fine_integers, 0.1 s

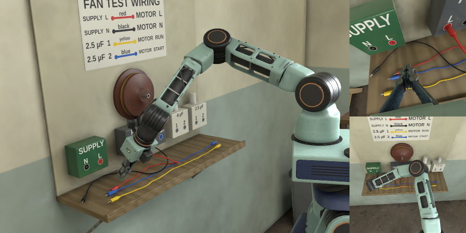R 648 95 52, 56 -25 -79, -41 -91 0, 0. Camera 96 1273 588, 28 -92 -26, -96 -28 -5
64850,9520,5154,27844,-5928,9607,0

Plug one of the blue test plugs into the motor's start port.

64957,9477,4959,27848,-5927,9599,0
